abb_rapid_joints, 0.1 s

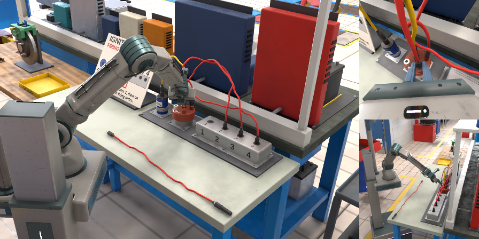R joints 86 44 46 107 26 10 -78, 518 -410 147, 70 -8 -71, -10 -100 1, 16. Torso joints 531. Base. Camera -1117 -479 983, 87 5 -49, 6 -100 1
MoveAbsJ [86.1,43.6,45.6,106.6,26.3,9.8,-77.6], vmax, fine, tool0;
g_MoveTo 16.3;
Set_torso [531.3];
Set_base [0.0,0.0,0.0];

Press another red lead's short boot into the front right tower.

MoveAbsJ [86.3,44.1,45.7,106.9,26.2,9.3,-77.8], vmax, fine, tool0;
g_MoveTo 0.4;
Set_base [0.1,0.0,0.0];
